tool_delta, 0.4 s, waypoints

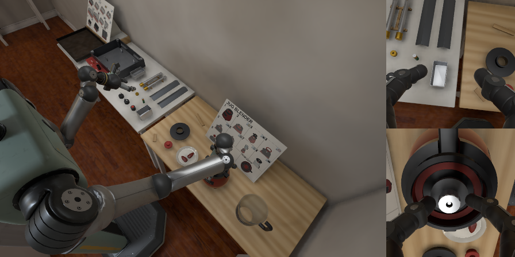R 130 958 393, 0 100 -1, -68 -1 -73, 33, tips 0 -26 145, 23 100 132, 0 24 147, -23 103 129. L -344 756 759, 46 74 49, 72 1 -69, 53, tips 0 37 145, 23 -100 131, 0 -34 146, -23 -98 133. Base. Camera 1131, 0 84 54, 100 0 0

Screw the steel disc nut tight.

R501500500500499419501t500499500i500504496m500500500r500500500 L500500500500500500501t500500500i500497497m500500500r500495495 B500500500
